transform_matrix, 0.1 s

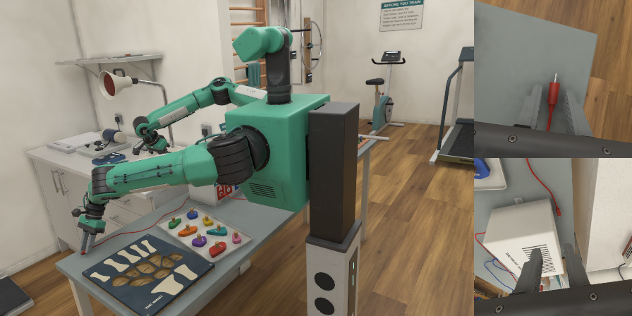R 694 -101 251, -3 -51 -86, 100 -8 1, 28. L 754 340 18, 0 49 -87, 100 0 0, 28. Base. Camera -407 905 747, 54 -77 -34, -83 -55 -8
right matrix: 0.075 0.997 -0.033 0.694 0.859 -0.082 -0.506 -0.101 -0.507 0.009 -0.862 0.251; gripper: 0.028
left matrix: 0.000 1.000 -0.003 0.754 0.869 0.002 0.494 0.340 0.494 -0.003 -0.869 0.018; gripper: 0.028
base: 0.000 0.000 0.000

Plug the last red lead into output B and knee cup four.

right matrix: 0.075 0.997 -0.033 0.694 0.859 -0.082 -0.506 -0.101 -0.507 0.010 -0.862 0.251
left matrix: -0.002 1.000 -0.001 0.754 0.869 0.002 0.494 0.341 0.494 0.000 -0.869 0.014
